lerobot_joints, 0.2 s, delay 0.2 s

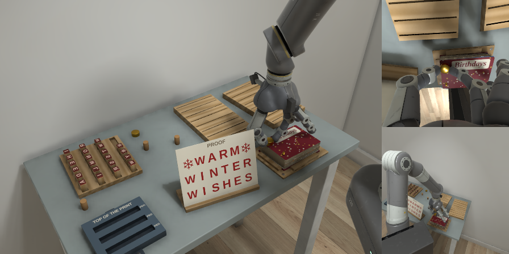R joints 23 19 -36 131 8 41 66, 276 -327 66, 0 0 -100, -87 -49 0, 18, tips 0 -23 175, 30 118 163, 0 18 177, -30 115 165. Torso joints 699. Base. Camera 445 464 692, 5 -80 -60, -100 -4 -2
{"j1.pos": 23.3, "j2.pos": 18.7, "j3.pos": -36.3, "j4.pos": 130.7, "j5.pos": 8.2, "j6.pos": 41.4, "j7.pos": 66.4, "grip.pos": 12, "thumb_x.pos": 0.0, "thumb_y.pos": -23.4, "thumb_z.pos": 175.3, "index_x.pos": 30.3, "index_y.pos": 117.5, "index_z.pos": 162.7, "middle_x.pos": 0.0, "middle_y.pos": 18.3, "middle_z.pos": 176.8, "ring_x.pos": -30.3, "ring_y.pos": 115.4, "ring_z.pos": 164.8, "t1.pos": 699.1, "forward.pos": 0.0, "left.pos": 0.0, "turn_left.pos": 0.0}

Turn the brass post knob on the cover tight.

{"j1.pos": 17.2, "j2.pos": 20.3, "j3.pos": -43.4, "j4.pos": 130.7, "j5.pos": 13.0, "j6.pos": 42.4, "j7.pos": 97.3, "grip.pos": 2, "thumb_x.pos": 0.0, "thumb_y.pos": -7.5, "thumb_z.pos": 169.5, "index_x.pos": 30.3, "index_y.pos": 104.6, "index_z.pos": 171.4, "middle_x.pos": 0.0, "middle_y.pos": -4.3, "middle_z.pos": 168.1, "ring_x.pos": -30.3, "ring_y.pos": 103.9, "ring_z.pos": 172.0, "t1.pos": 698.6, "forward.pos": 0.2, "left.pos": 0.0, "turn_left.pos": 0.0}
